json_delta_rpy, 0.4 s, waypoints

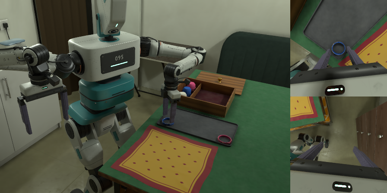R 277 -426 228, 0 0 -100, 0 -100 0, 128. L 338 171 43, 0 0 -100, 93 -36 0, 69. Base. Camera 1089 -714 766, -64 61 -47, 68 74 3

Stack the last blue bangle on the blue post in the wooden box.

{"right": {"position": {"x": 0.1, "y": 0.1, "z": 0.0}}, "left": {"position": {"x": 0.6, "y": 1.3, "z": -25.1}, "grip": 0.51}}
